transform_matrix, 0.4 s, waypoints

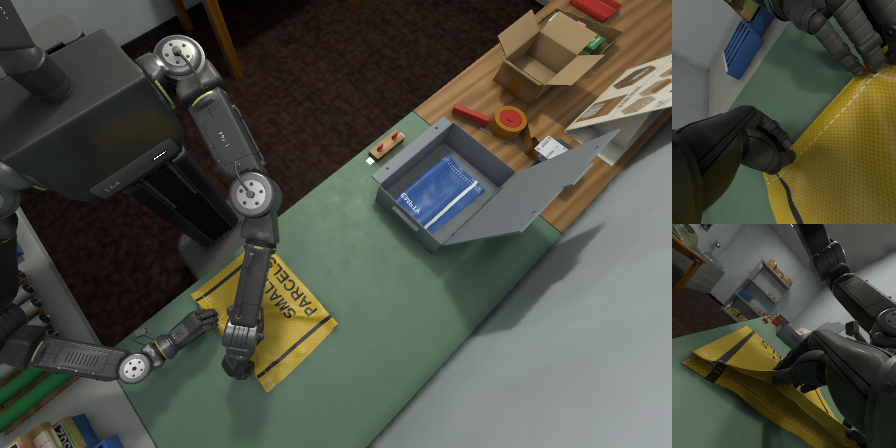R 401 -123 43, 0 58 -82, 0 82 58, 0, tips 13 34 106, 18 44 106, 3 43 106, -10 38 103, -23 40 92. L 557 -115 45, 15 18 -97, -5 98 17, 0, tips 14 -34 103, 18 -47 104, 4 -46 104, -11 -44 103, -24 -45 91. Base. Camera 691 87 951, -26 23 -94, 67 74 -1
right matrix: -1.000 0.000 0.004 0.401 0.002 0.817 0.576 -0.123 -0.003 0.576 -0.817 0.043; gripper: 0.000; thumb: 0.013 0.034 0.106; index: 0.018 0.044 0.106; middle: 0.003 0.043 0.106; ring: -0.010 0.038 0.103; little: -0.023 0.040 0.092
left matrix: -0.988 -0.051 0.145 0.557 -0.024 0.984 0.178 -0.115 -0.152 0.173 -0.973 0.045; gripper: 0.000; thumb: 0.014 -0.034 0.103; index: 0.018 -0.047 0.104; middle: 0.004 -0.046 0.104; ring: -0.011 -0.044 0.103; little: -0.024 -0.045 0.091
base: 0.000 0.000 0.000

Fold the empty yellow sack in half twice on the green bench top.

right matrix: -1.000 0.001 0.003 0.402 0.002 0.822 0.570 -0.124 -0.002 0.570 -0.822 0.039; thumb: 0.014 0.053 0.100; index: 0.017 0.035 0.104; middle: 0.004 0.038 0.104; ring: -0.010 0.038 0.102
left matrix: -0.988 -0.050 0.145 0.559 -0.024 0.984 0.178 -0.118 -0.152 0.173 -0.973 0.039; thumb: 0.014 -0.039 0.101; index: 0.017 -0.045 0.103; middle: 0.004 -0.044 0.104; ring: -0.011 -0.045 0.103; little: -0.024 -0.046 0.091
